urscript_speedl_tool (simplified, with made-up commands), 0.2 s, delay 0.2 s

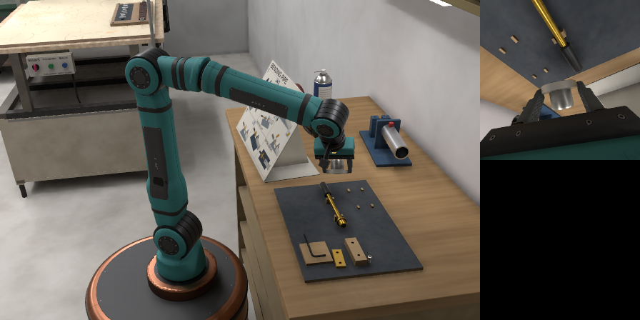R 268 770 1300, 20 91 36, -96 11 25, 64. Base. Camera 863, -2 49 87, 100 3 0

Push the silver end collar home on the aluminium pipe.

speedl(in_tool([-0.051, -0.143, 0.030, -0.02, 0.66, -0.20]), a=5)
rq_move(129)
set_base([0.000, 0.000, 0.00])
